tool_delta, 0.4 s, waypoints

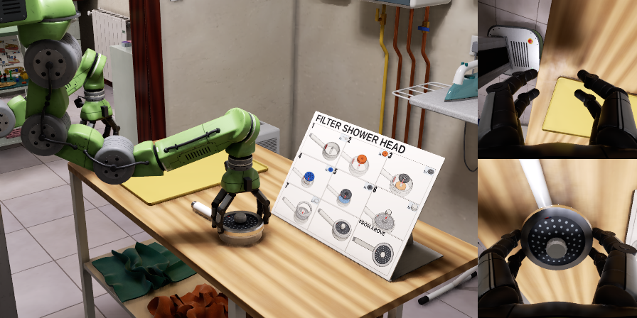R 3 765 1458, 0 100 -1, 91 0 41, 106, tips 18 -63 147, 18 60 146, -18 60 147, -18 -62 147. L -426 708 1841, 0 100 0, 63 0 77, 62, tips 19 39 147, 18 -39 146, -18 -39 147, -18 39 147. Base. Camera 806, 0 38 93, 100 0 0

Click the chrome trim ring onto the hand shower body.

R501498520501500500485t500533500i500452496m500451495r500549497 L499500500500501501501t500500500i500499501m500500500r500500500 B500500500
